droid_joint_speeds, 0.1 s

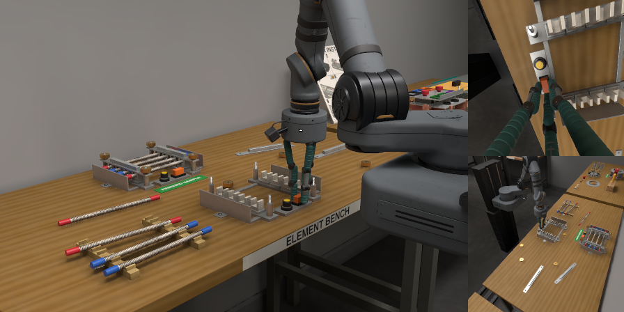R joints -40 71 29 132 -4 20 25, 423 -41 27, 2 -1 -100, 88 48 2, 17. Torso joints 740. Base. Camera -299 936 487, 66 -69 -29, -72 -69 -1

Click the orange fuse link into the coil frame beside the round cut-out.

[0.00, 0.00, -0.01, 0.00, 0.00, 0.00, 0.00, 1.00, -0.001, 0.000, 0.000, 0.00]
